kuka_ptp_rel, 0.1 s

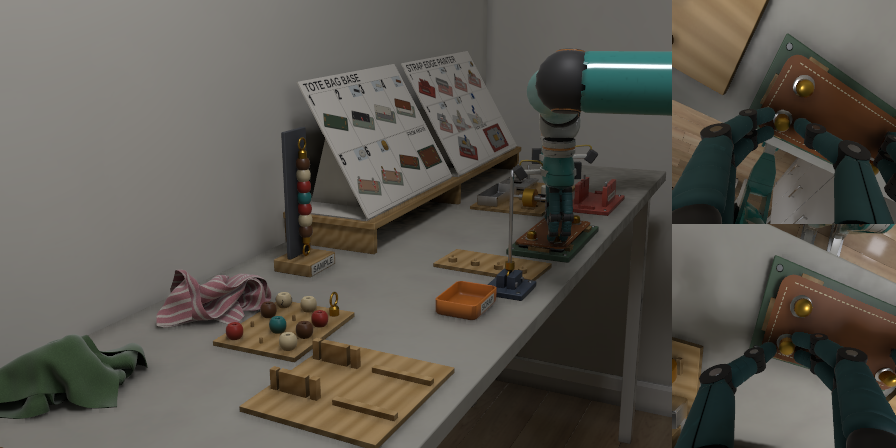R joints 75 62 -61 113 81 -89 -36, 433 -192 44, -1 0 -100, -22 98 0, 17, tips 0 -17 144, 12 17 146, -12 18 146. L joints 105 29 -88 96 -89 75 16, 413 -40 46, 0 0 -100, 30 -95 0, 21, tips 0 20 145, 12 -18 147, -12 -18 146. Torso joints 454. Base. Camera 273 1489 484, 34 -90 -27, -94 -35 -3

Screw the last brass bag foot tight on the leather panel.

R: PTP_REL {A1 0.07, A2 0.34, A3 -0.26, A4 0.17, A5 0.26, A6 0.63, A7 -11.96}
R: GRIP(20.0)
R: SET_thumb({thumb_x 0.0, thumb_y -1.9, thumb_z 0.6})
R: SET_index({index_x 0.0, index_y 1.1, index_z 1.0})
L: PTP_REL {A1 -0.01, A2 0.07, A3 0.07, A4 -0.29, A5 0.55, A6 0.04, A7 11.42}
L: GRIP(21.4)
